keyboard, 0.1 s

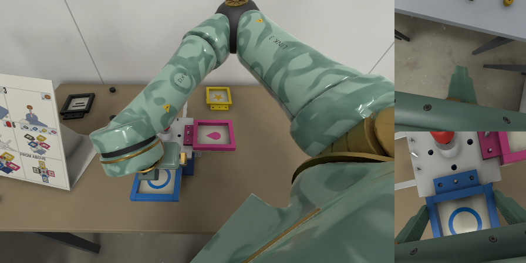R -90 378 229, 0 91 41, 100 1 -1, 103. L -562 323 -233, -43 90 2, 4 0 100, 0. Base. Head -43 49. Camera 494, 0 76 65, 100 0 0

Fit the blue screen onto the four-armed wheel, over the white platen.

R> f2 x8
